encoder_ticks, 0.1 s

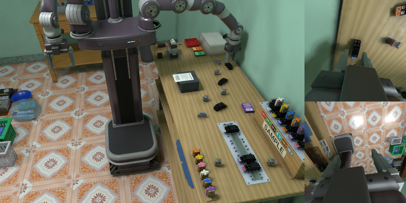R joints 20 -5 30 122 0 33 -20, 307 -277 324, 0 0 -100, 0 -100 0, 94. L joints 92 87 0 48 0 45 -85, 40 725 63, 0 0 -100, 13 -99 0, 40. Torso joints 848. Base. Camera 1433 7 985, -75 10 -65, 16 99 -3
2278,1996,2393,3434,2048,2418,1818,94,3098,3036,2047,2594,2048,2565,1082,40,848,0,0,2048

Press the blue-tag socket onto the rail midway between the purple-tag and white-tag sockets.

2279,1994,2393,3436,2048,2418,1817,94,3099,3036,2047,2594,2048,2565,1082,40,848,0,0,2048
